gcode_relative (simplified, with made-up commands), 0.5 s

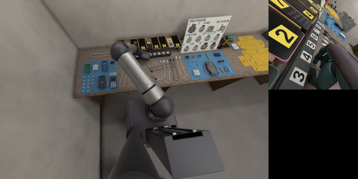R 623 -66 15, 4 -16 -99, 0 -99 16, 4, tips 16 34 106, 18 59 108, 7 45 63, -10 43 56, -22 42 51. Base. Camera -2 147 794, 36 -5 -93, -13 -99 0

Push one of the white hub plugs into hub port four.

G91 G1 X-14.0 Y-1.6 Z-0.2 A0.0 B0.0 C0.0 S0.0
